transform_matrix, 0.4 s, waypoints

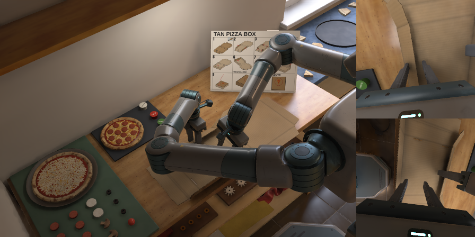R 468 166 84, 25 4 -97, 97 -4 24, 54. L 624 203 29, -1 0 -100, -100 3 1, 45. Base. Camera -257 834 1279, 59 -38 -71, -61 -79 -9
right matrix: 0.026 0.969 0.246 0.468 0.998 -0.037 0.043 0.166 0.051 0.245 -0.968 0.084; gripper: 0.054
left matrix: -0.029 -0.999 -0.014 0.624 -1.000 0.029 -0.004 0.203 0.005 0.014 -1.000 0.029; gripper: 0.045
base: 0.000 0.000 0.000

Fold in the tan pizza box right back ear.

right matrix: 0.025 0.997 0.067 0.392 0.996 -0.030 0.082 0.099 0.084 0.065 -0.994 0.098; gripper: 0.067
left matrix: -0.030 -0.999 -0.034 0.620 -1.000 0.030 0.001 0.204 0.000 0.034 -0.999 0.021
